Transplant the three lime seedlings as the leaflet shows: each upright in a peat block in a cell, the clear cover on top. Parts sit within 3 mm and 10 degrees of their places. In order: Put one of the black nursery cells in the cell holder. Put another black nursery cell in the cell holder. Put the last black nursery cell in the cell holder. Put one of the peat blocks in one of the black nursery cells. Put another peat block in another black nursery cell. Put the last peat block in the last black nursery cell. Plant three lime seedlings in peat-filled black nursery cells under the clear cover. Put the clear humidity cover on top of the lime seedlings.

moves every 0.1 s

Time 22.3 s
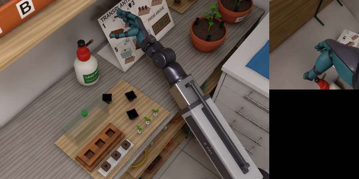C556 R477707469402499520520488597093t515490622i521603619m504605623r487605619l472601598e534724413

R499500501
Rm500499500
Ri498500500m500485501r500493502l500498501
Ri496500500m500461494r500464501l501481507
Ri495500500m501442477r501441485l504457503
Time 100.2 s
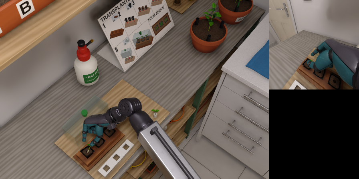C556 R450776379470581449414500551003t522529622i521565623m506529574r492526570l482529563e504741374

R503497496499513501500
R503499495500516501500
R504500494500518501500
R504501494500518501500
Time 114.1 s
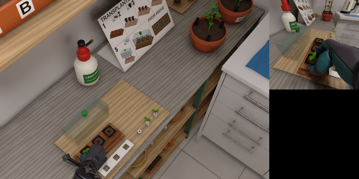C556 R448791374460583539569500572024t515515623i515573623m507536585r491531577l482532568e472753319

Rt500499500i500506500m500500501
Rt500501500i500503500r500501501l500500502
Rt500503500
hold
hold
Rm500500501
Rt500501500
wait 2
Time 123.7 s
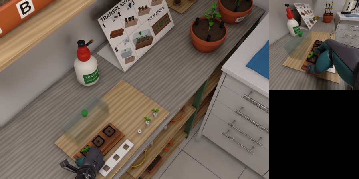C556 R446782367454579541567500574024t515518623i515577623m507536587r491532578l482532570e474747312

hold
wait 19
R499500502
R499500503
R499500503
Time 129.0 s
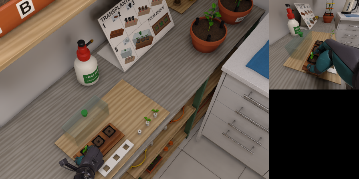C556 R445782368454579541567500574024t515518623i515577623m507536587r491532578l482532570e473747313

R507501491
R503500488
R496500488
R491500491
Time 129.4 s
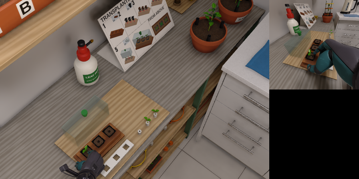C556 R446782363454579541567500574024t515518623i515577623m507536587r491532578l482532570e474747309

R490500495
R492500500
R495500502
R497500503
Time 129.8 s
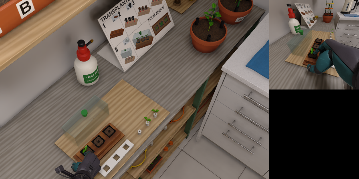C556 R443782363454579541567500574024t515518623i515577623m507536587r491532578l482532570e471747308

R498500503
hold
R499500502
hold
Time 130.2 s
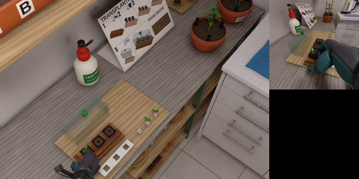C556 R442782363454579541567500574024t515518623i515577623m507536587r491532578l482532570e471747309

hold
hold
hold
hold
hold
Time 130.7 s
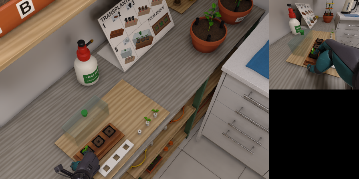C556 R442782363454579541567500574024t515518623i515577623m507536587r491532578l482532570e470747309

hold
hold
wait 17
R504496497t500501499i500507499
R509491493t500505500i500503500
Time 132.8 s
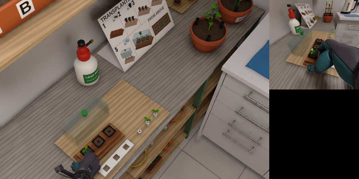C556 R443781362454579541567500574025t515518622i515580623m507536587r491532578l482532570e471747309

R511487491t500508500i500499500
R512487493t500510500i500492500
R520491505500499500500t500504500i500491500
R531497518500497499500t500504500i500493500
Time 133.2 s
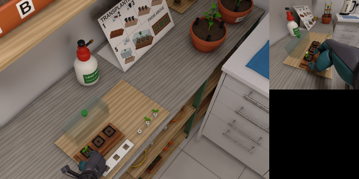C556 R450777362454579540566500575013t515527622i515573623m507536587r491532578l482532570e477743307

R538502526500496499500i500493500
R541505529500496500500t500500499i500496499
R542506530500496500500t501511497i502486498m500500498r500499498l501500499
R543506530500496499500t500501500i500497500m499500500r500500499l500501501
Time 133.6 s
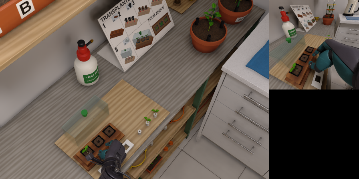C556 R468779373452579537561500579003t516532621i516563622m507536586r491531578l482532570e495744315

R543506530500496499500t500508498i501491499m500500499r500499498l501500499
R543506530499496499500t499496501i499504500m500500501r500500501l500501501
R543506529499496499500
R543506529500496500500
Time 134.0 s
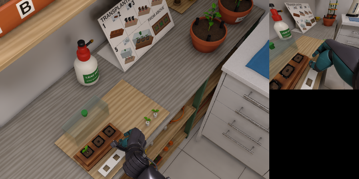C556 R486781385450580533556500583005t515531622i515565623m507536587r491531579l482533570e513746325

R542506530500496500500
R543506530500496499500r500500499
R543506530500496499500
R542507529500496499500
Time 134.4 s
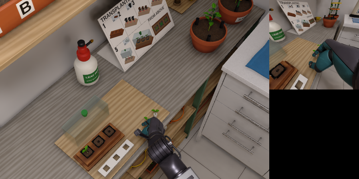C556 R504784398449580530550500586006t515529622i515566623m507536587r491531578l482533570e530748336

R539508527500496499500
R533509523500497499500
R523510516500498499500
R512509509
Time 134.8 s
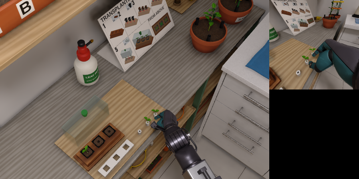C556 R517788406448581527546500589007t515529622i515566623m507536587r491531578l482533570e543751344

R505505504500500500500
hold
hold
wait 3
R498501500
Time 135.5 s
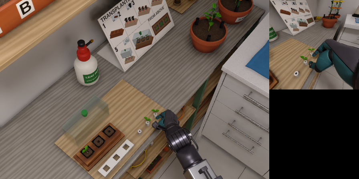C556 R517788406448581527546500589007t515529622i515566623m507536587r491531578l482533570e544752345

hold
hold
hold
Rt507500500i504499500m499494489r500495491l502496494
hold
